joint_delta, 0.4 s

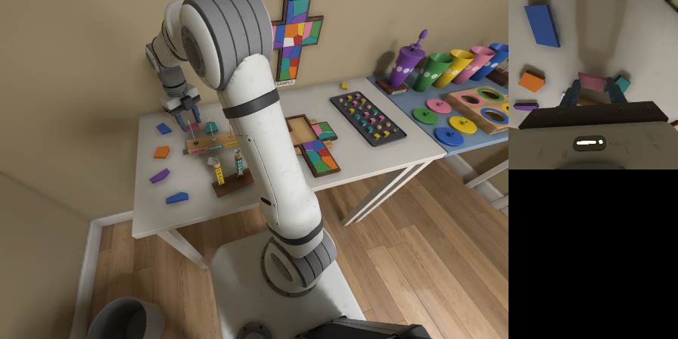R joints -20 28 91 -1 67 -10, 570 177 41, -10 -6 -99, 50 -87 0, 50. Torso joints 307. Camera -8 129 527, 54 -18 -82, -31 -95 0

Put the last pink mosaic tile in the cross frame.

R593434555461496191494
